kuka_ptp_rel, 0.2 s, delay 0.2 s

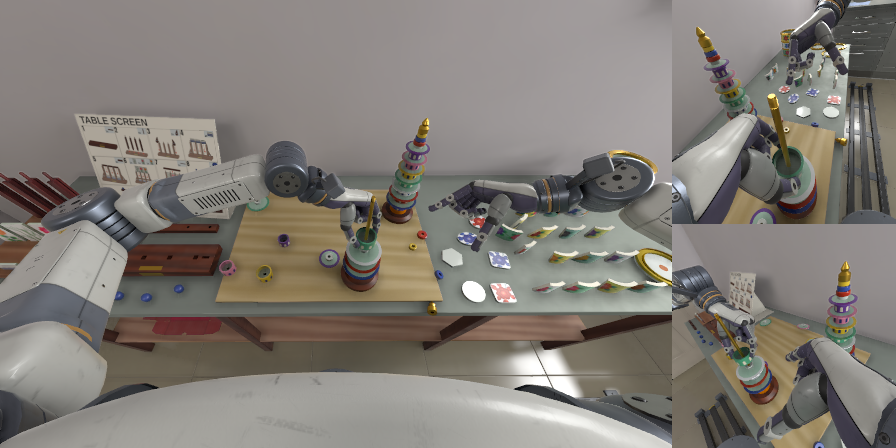R joints 22 86 -26 118 133 -51 0, 405 -237 241, -36 66 -66, 88 47 -1, 70, tips 15 -12 123, 16 101 125, 6 43 74, -10 40 66, -21 39 60. L joints 71 32 -75 116 80 -56 39, 408 -65 197, -37 -30 -88, -63 78 0, 26, tips 14 -18 124, 15 -73 125, 6 -45 63, -10 -43 56, -22 -41 51. Torso joints 674. Base. Head 0 52. Camera 125 0 598, 62 0 -79, 0 -100 0

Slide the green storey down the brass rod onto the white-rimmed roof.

R: PTP_REL {A1 0.06, A2 -0.11, A3 0.00, A4 -0.04, A5 -0.13, A6 -0.07, A7 0.11}
R: GRIP(70.0)
L: PTP_REL {A1 -0.39, A2 0.04, A3 -0.18, A4 -0.20, A5 -0.24, A6 0.28, A7 -0.33}
L: GRIP(10.7)
